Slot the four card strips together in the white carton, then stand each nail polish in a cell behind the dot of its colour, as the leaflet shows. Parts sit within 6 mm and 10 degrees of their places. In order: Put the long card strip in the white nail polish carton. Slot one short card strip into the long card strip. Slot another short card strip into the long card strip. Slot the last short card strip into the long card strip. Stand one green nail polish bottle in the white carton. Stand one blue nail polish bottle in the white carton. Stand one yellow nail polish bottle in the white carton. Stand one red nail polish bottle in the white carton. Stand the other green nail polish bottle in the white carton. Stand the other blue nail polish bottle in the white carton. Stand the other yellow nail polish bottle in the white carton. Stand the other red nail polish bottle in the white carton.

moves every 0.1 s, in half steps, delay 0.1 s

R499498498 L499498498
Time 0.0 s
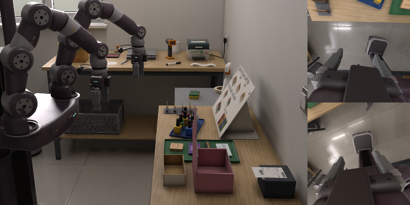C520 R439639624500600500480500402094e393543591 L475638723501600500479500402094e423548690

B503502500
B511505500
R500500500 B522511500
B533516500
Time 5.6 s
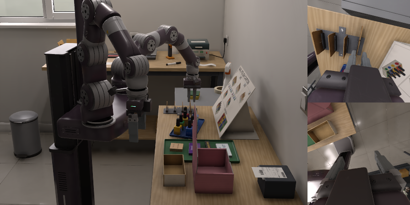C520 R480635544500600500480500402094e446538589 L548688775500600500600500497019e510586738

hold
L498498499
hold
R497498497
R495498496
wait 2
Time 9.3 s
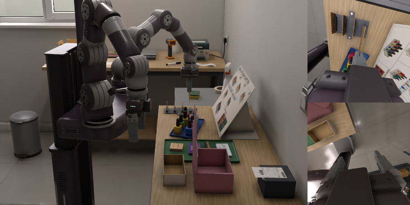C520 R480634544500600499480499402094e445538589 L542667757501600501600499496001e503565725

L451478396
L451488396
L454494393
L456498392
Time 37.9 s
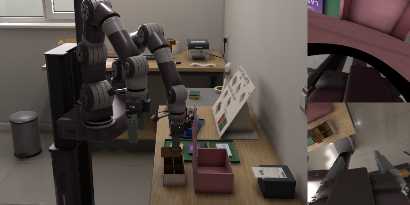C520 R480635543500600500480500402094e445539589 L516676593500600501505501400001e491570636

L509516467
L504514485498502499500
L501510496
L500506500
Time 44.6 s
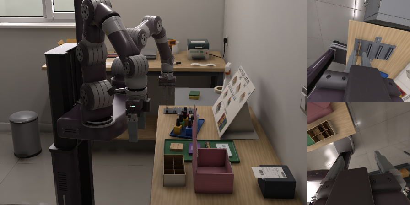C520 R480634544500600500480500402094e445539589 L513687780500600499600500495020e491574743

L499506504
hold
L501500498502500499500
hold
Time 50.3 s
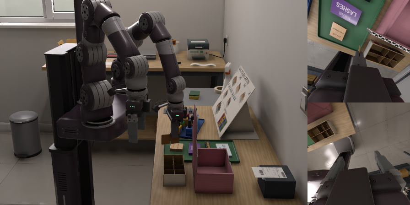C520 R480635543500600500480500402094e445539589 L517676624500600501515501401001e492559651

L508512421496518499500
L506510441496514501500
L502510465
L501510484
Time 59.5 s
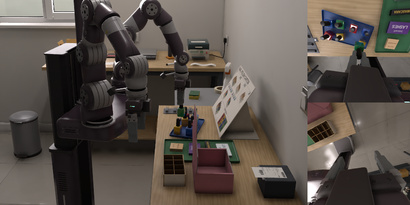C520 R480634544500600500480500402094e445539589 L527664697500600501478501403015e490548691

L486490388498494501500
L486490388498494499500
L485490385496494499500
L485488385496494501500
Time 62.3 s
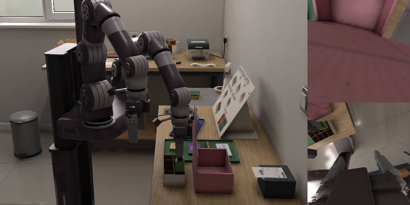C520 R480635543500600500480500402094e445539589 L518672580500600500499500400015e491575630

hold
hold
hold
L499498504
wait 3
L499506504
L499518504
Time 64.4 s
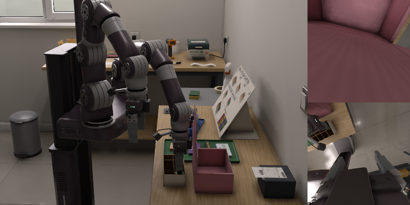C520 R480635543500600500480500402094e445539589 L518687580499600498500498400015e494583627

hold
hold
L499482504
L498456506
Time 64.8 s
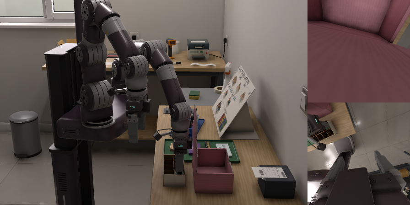C520 R480635543500600500480500402094e445539589 L518687580499600498500498400029e494583627

L494442529500502500500
L488448571500506500500
L483460603502506501500
L481464615502506501500
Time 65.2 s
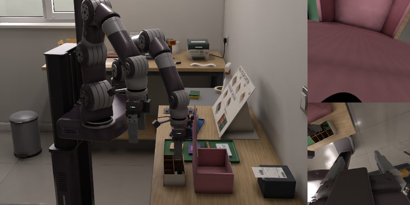C520 R480635543500600500480500402094e445539589 L517677590500600497497497400029e492573633

L485466616502508501500
L488466615502508501500
L492466614502508501500
L500466615504508501500
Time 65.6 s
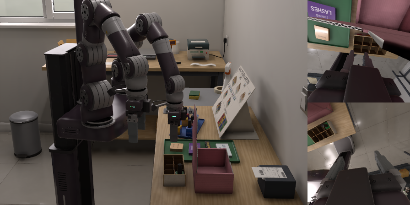C520 R480635543500600500480500402094e445539589 L514670613500600497492497400029e489559648

L513470614504508501500
L528480612504506501500
L539492609502506499500
L546504609502508499500
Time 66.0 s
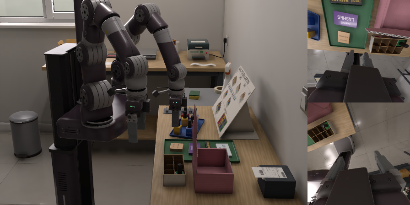C520 R480634544500600500480500402094e445539589 L519665637499600498487498401029e487551663

L546514607504508501500
L544520608504506501500
L540524607502506499500
L538526609502508499500
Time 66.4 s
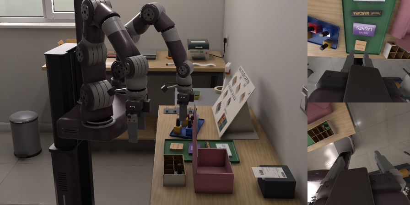C520 R480635544500600500480500402094e445539589 L528668659499600498482498402029e493552673

L535528610502508499500
L530530606502508499500
L525528595502506499500
L519524578502504499500
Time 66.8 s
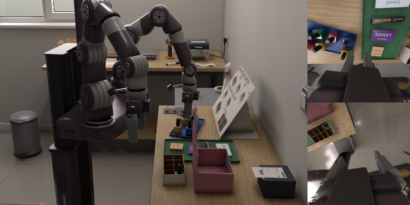C520 R480634544500600500480500402094e445539589 L536674681499600498476498403029e501555683

L511522555
L505518533502502499500
L501514517
L500508506
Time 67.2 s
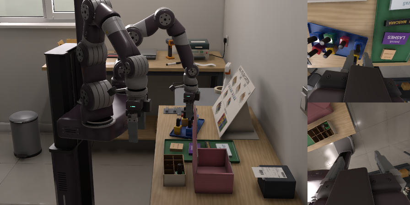C520 R480634544500600500480500402094e445539589 L538678691499600499474499403029e505559690

L499504502502500499500
hold
hold
hold
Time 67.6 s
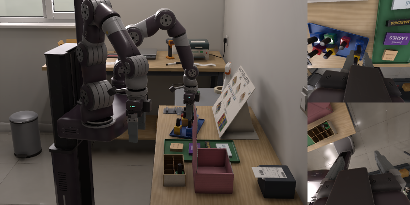C520 R480634544500600500480500402094e445539589 L538679692500600500474500403029e506560690

hold
hold
L498500499
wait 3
L498522499
L499542498
L498540499
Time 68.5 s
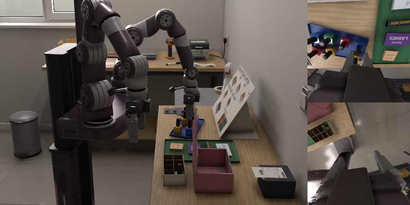C520 R480634544500600500480500402094e445539589 L538681691500600500474500403029e508561690

L498524499
L498510499
hold
L498498501
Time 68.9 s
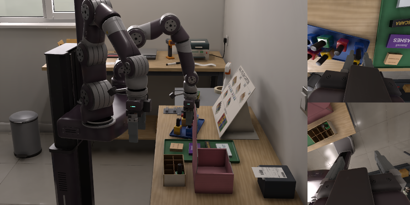C520 R480634544500600500480500402094e445539589 L538687691500600500474500403029e512565690

L498498501498502499470
hold
L500498500500500500500
hold
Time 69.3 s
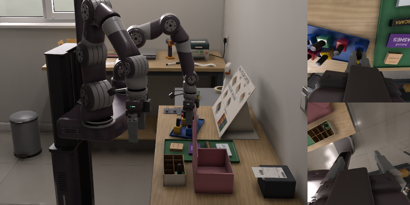C520 R480634544500600500480500402094e445539589 L538687691500600499473499404016e511565690

hold
hold
L498470501
L498438501
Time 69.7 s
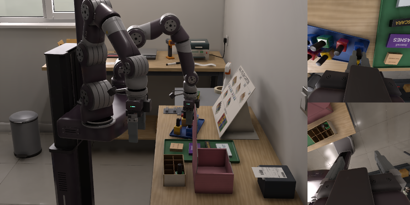C520 R480634544500600500480500402094e445539589 L538687691500600500474500404016e511565690

L498410501
L497394497
L492396477500496500500
L487408451500494500500
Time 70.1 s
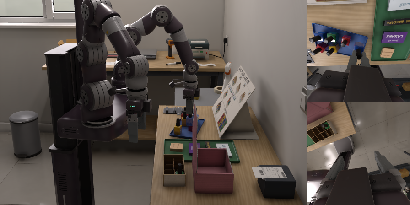C520 R480634544500600500480500402094e445539589 L538670691500600500474500404016e500554689

L480434424499494502500
L474458403499492502500
L466476394499492502500
L460484393498492501500
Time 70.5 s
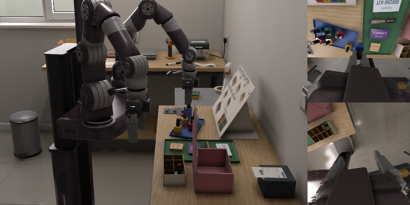C520 R480634544500600500480500402094e445539589 L534656676500600501479501402016e488547683

L453488395498492501500
L448490398498492501500
L448492398498492501500
L453496395498492501500
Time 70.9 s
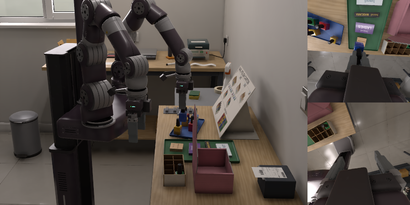C520 R480634544500600500480500402094e445539589 L525653654500600501484501401016e482545676

L465504390498492499500
L478510390498492499500
L489516387496492501500
L497522387496494501500
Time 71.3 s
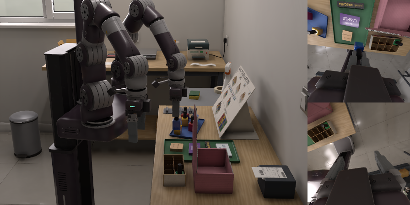C520 R480634544500600500480500402094e445539589 L517654631501600501490502400016e482547665

L501526388498494501500
L503528388498492499500
L503530397498492499500
L503528409498494499500
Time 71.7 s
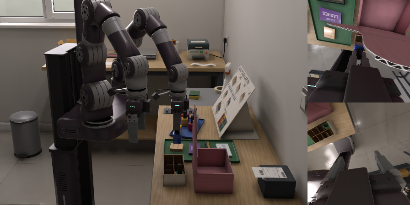C520 R480635543500600500480500402094e445539589 L517659607500600501495501400016e487556650

L503524432496496499500
L503522453
L501528473498498499500
L499534489
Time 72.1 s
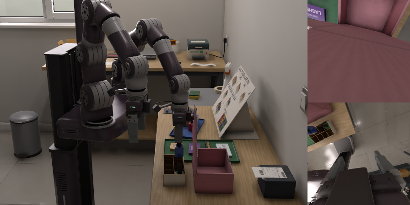C520 R480635543500600500480500402094e445539589 L518665592500600500499500400016e490565639

L498532499
L499524504
L499514502
L499508502
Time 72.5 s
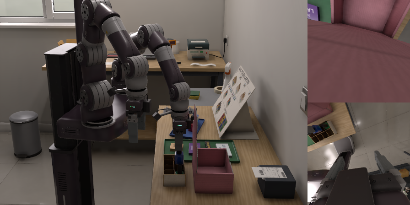C520 R480635543500600500480500402094e445539589 L518671590500600500499500400016e491569636

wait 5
L499498504
hold
hold
hold
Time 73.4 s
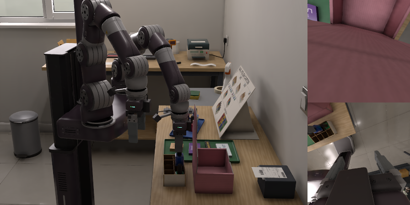C520 R480635543500600500480500402094e445539589 L518673590500600500499500400016e491570635

L497506503
L498516506
L499528504498500499500
L499538502
L498544501496500501500
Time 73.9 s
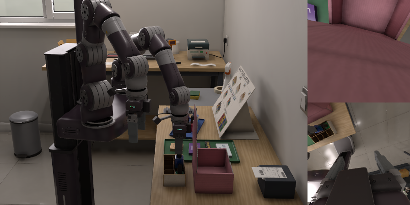C520 R480635543500600500480500402094e445539589 L518676591500600500499500400016e492571635

L498544501494500500500
L499536502
L499524502
L499510502
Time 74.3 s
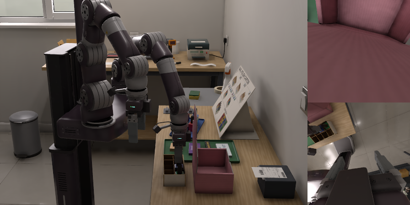C520 R480635543500600500480500402094e445539589 L518686591500600497499497400015e494577632

L498502501
hold
hold
L499498502500500500514
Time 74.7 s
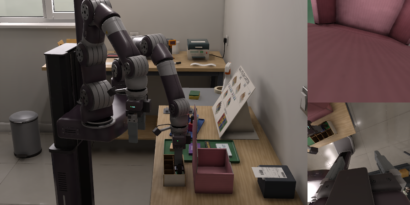C520 R480635543500600500480500402094e445539589 L518687590500600497499497400015e494578632

hold
hold
hold
L499494504
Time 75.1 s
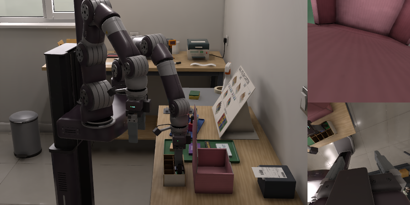C520 R480635543500600500480500402094e445539589 L518687590500600497499497400029e494578632

L499470504
L497446510
L496442545500504500500
L492452585500510500500
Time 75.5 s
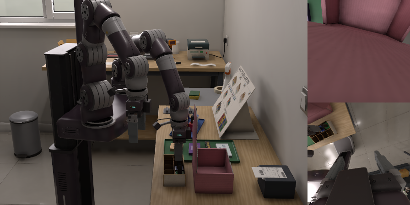C520 R480635543500600500480500402094e445539589 L518680592500600497499497400029e493574634

L490462607500512500500
L488468613502512501500
L491472612502512501500
L493474612504512501500
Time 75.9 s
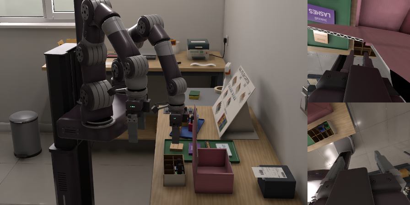C520 R480634544500600500480500402094e445539589 L516673614500600496490496401029e491561647

Re500502500 L497478613504512501500e495460561
L502482615504512501500
L511486615502512501500
L517492613502512499500
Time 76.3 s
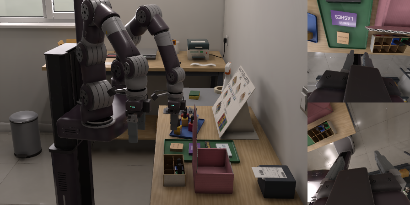C520 R480635543500600500480500402094e445539589 L517668637499600497482497402029e489552661

L519496614502510499500
L517498615504512501500
L515500615504512499500
L511502613504512499500
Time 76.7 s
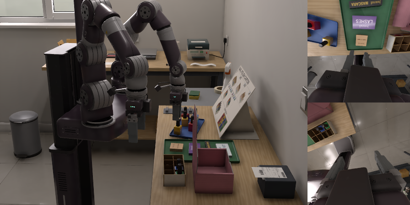C520 R480635544500600500480500402094e445539589 L521667661499600497473497404029e489549674

L509506613504512499500
L507510612502512499500
L504518601502510499500
L504526587504508499500
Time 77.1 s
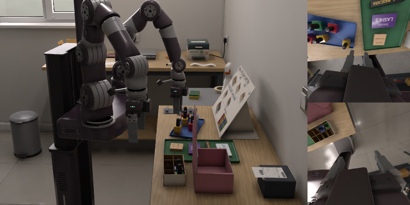C520 R480634544500600500480500402094e445539589 L523669684500600498465498406029e491549685

L502532565504506501500
L502536544504506501500
L501532525
L499524510502502499500
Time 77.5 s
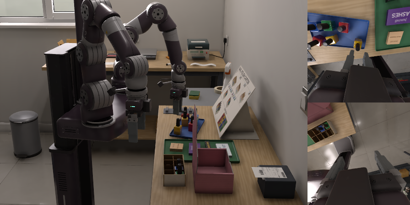C520 R480634544500600500480500402094e445539589 L524676696499600499461499408029e497553693

L499516502
L498508499
hold
L498500501
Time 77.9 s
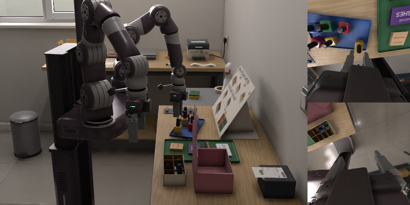C520 R480634544500600500480500402094e445539589 L524679697500600500460500408029e500556693

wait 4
L500500500
L501500498
hold
hold
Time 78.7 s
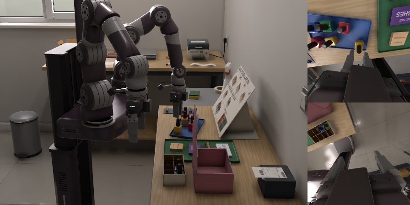C520 R480634544500600500480500402094e445539589 L524679696500600500460500408029e500556693

hold
L498522499500498500500
L499542498
L501540498500498500500
L500524500
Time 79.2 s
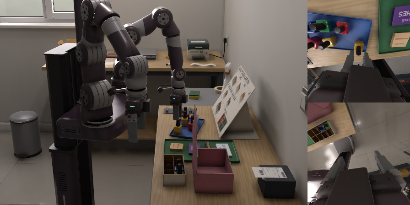C520 R480634544500600500480500402094e445539589 L524684696499600500461500408029e504560694

L498510499
hold
hold
L499498502501500498470
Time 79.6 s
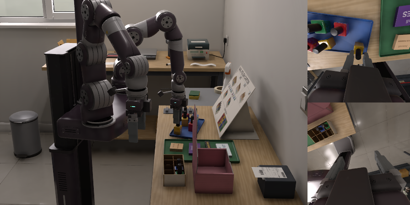C520 R480634544500600500480500402094e445539589 L524687696499600500462500408029e507562694

hold
hold
hold
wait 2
L498472499
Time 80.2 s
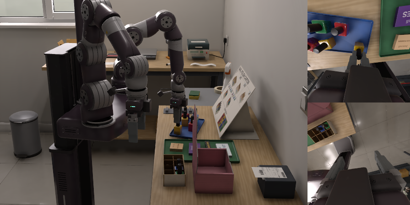C520 R480634544500600500480500402094e445539589 L524687696500600500462500408015e506562694

L498442499
L500414500
L499400498
L499398483499496502500
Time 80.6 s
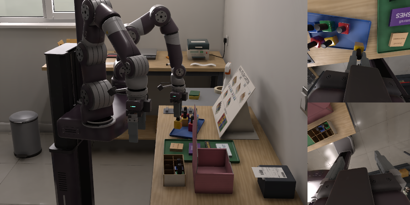C520 R480634544500600500480500402094e445539589 L524677696501600500462501408015e498554693

L498406462499492502500
L494428434499490502500
L488450411498488499500
L479466398498488499500
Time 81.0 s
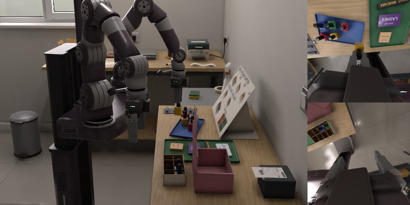C520 R480634544500600500480500402094e445539589 L523657686500600501467501405015e479543686

L470476396498488501500
Re500502500 L470486394498488501500e492492471
L477496391498488501500
L486504390498488501500
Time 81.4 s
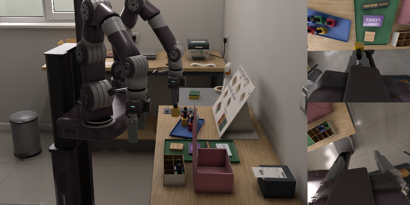C520 R480635544500600500480500402094e445539589 L518652667501600501475501403015e476542682

L492508390496488501500
L496514391496488501500
L498518391498488501500
L500520390498488499500
